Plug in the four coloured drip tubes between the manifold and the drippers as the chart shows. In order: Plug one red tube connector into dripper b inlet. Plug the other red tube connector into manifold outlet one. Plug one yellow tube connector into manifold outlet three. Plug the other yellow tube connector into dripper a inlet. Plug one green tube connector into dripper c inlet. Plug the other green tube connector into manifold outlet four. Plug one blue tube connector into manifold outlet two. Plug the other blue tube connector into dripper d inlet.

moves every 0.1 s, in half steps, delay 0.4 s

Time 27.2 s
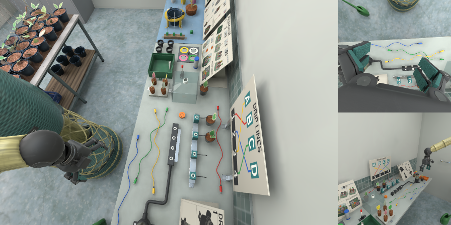C565 R417643269501600500547499588112e315530236

hold
B502500504
B508500513
B515500526
R506504501 B522501539
R505502503 B529501551
B534502559
B538502567
R501502502 B541503571
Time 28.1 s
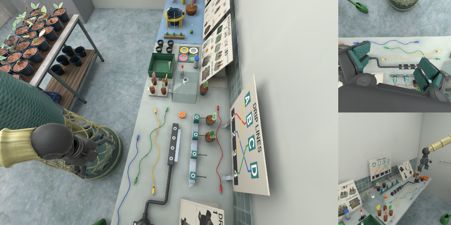C565 R427643277501600500540499592112e328530237

B543503575
B543503573
B542503570
B538502565
B533502557
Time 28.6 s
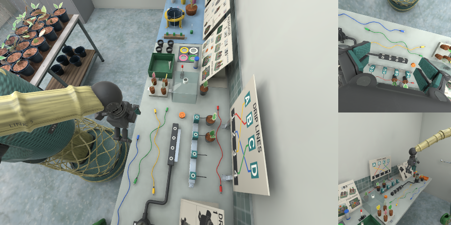C565 R456643311501600500516499599112e370530248

B529502550
B522501537
R499498498 B515501524
B507500511
R497496495
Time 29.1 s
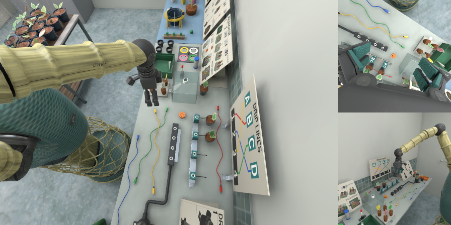C565 R474643348500600500492500600112e406530266

R497498497
hold
hold
hold
hold
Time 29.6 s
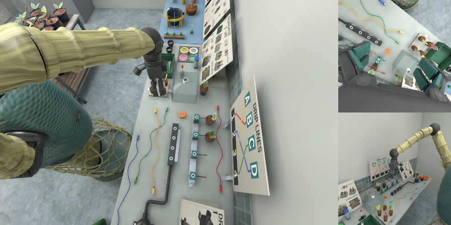C565 R477643355501600501488500599112e412530270

hold
hold
hold
R499500504502502500500
R500502510504504501500
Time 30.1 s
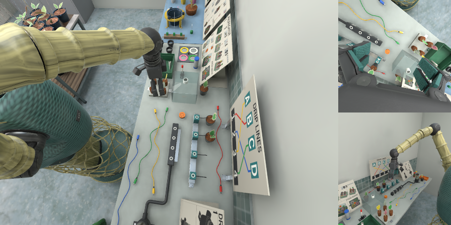C565 R477643355501600501488499599112e412530270

R502504517508504500500
R504506526512508501500
R506506534514512501500
R509506541518514502500e511506507
R509506549522516501500
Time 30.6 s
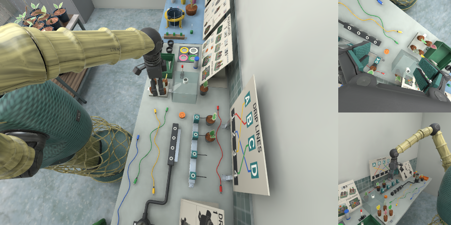C565 R477643357500600504490496599112e413530270

R512506554526520502500
R515504559528524503500
R520502562530526503500e518514502
R524498570534530504500e519514505
R530494571537534507500e524516502
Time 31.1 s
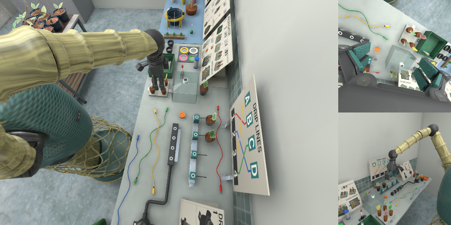C565 R480645369500598522505478597112e417533271

R537490570539538507500e529520499
R543488568539542507500e529522499
R552486566541546510500e529524499
R558484559541548510500
R568480551543552510500
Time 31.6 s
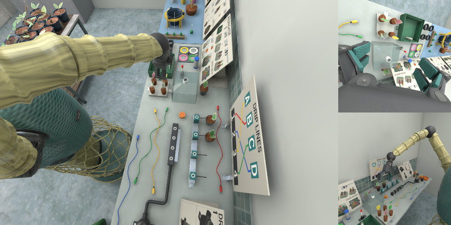C565 R487644387506587550534451581112e423537273

R579480541544558515500
R592478528545564519500
R601478516547568519500
R607484501546572521500
R612490486549578526500e535536506
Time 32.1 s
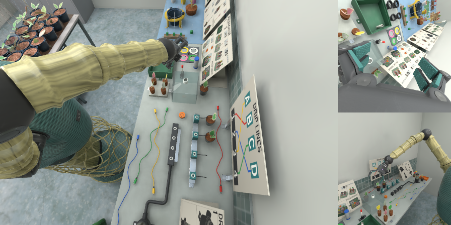C565 R504639403527565571569436533112e431544274

R611496473552580533500e538540503
R603504463551580535500e538542503
R596514453551580537500e538544503
R588528443551580537500
R575540434547580536500
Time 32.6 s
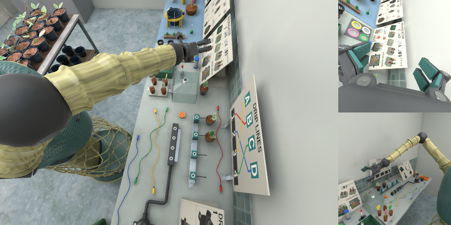C565 R534636402562545565579459453112e440553276

R563552427545580537500
R546560427541580536500
R530566427539578536500
R515572430535576535500
R503574435533576535500
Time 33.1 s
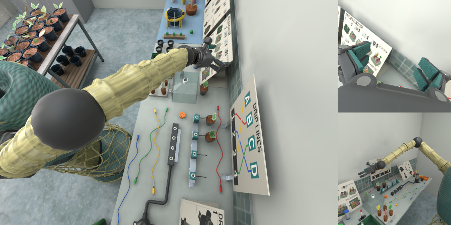C565 R556645385581549531527515405112e450565277

R491572444531572534500e522538511
R479570452527568535500
R470566460523566534500
R465564465519564533500
R459558472517558533500
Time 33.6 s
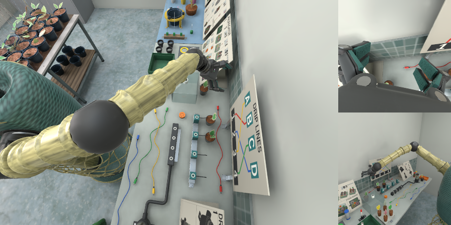C565 R560664367570571496452543423112e457577278

R456550479513554530500
R456540485511548529500
R465524500513534532500
R483498510516514528500
R498480516519500523500
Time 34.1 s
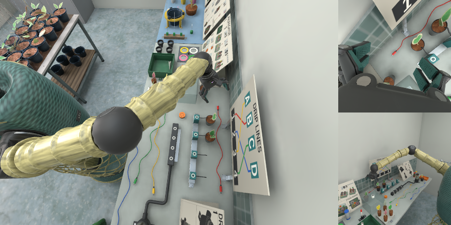C565 R550680358538590480409531471112e463587279

R507472514519492517500
R509474513518490512500e510524476
R510478509514492510500e509524478
R509480504513494507500
R505486503509494504500
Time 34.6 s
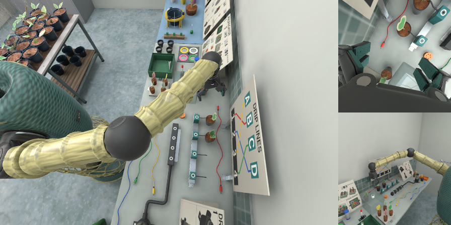C565 R547680360513599490402512486112e466595275

R503490503505496503500
R501494502
R500498500502500500500
hold
hold
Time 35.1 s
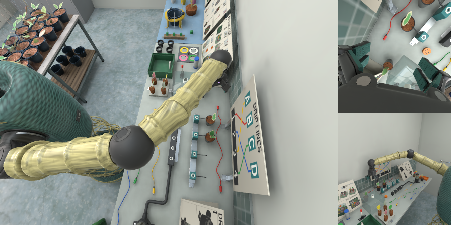C565 R549675362507600500402507481112e468599272

hold
R474490504500510498484
R445478507500520498460
R417466511499530498460
R412468514499536496460
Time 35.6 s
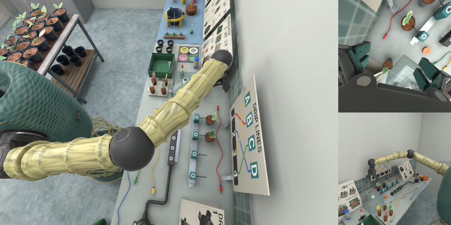C565 R549675362507600501402507481112e468599271

R468490507501534496467
R538514495500528500500
R587536488500518502500
R604544488
R595548488
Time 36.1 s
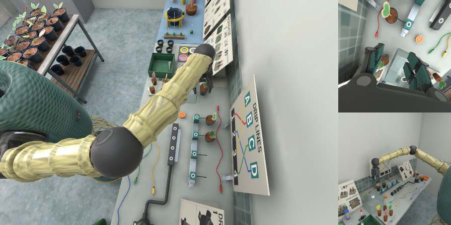C565 R533669364511599499401511508050e462586267

R583556487
R562574490500500500500
R540586495501498502500
R523586499
R513576499500500500500
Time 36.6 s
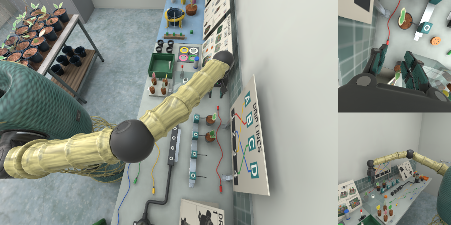C565 R557681361509600498402509516045e469602278

R504558499
R502540500
R500520500
hold
hold
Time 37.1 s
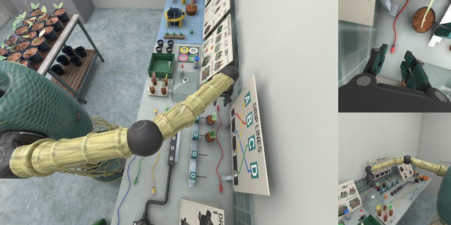C565 R564702360507600499401507515046e472617283

hold
R500500500
R502514499501498502489
R505536495501498506500
R510556492500496508480
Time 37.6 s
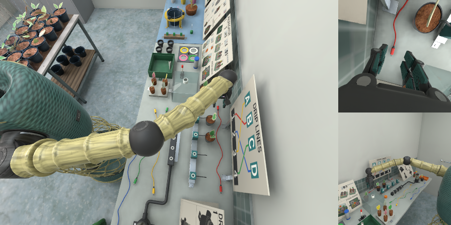C565 R564705360507600499401507515046e472619283

R512568493502494509500
R510564492502496507500
R503548497
R500528498
hold
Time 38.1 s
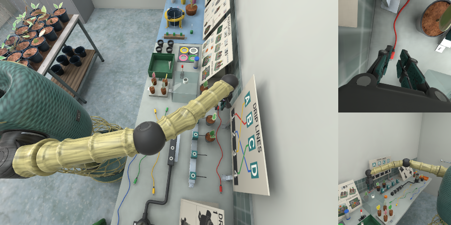C565 R566716358501600500401501512022e473629286

R500502500501498502478
R500500500
hold
hold
hold
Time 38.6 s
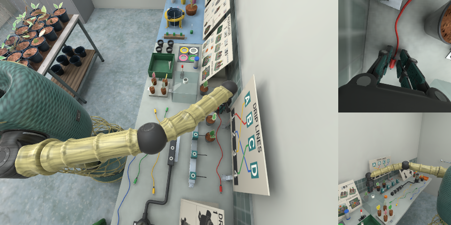C565 R566723358501600500401501512018e473634287

hold
R499470496
R496438491
R496406483500500500500
R493392476499500498500
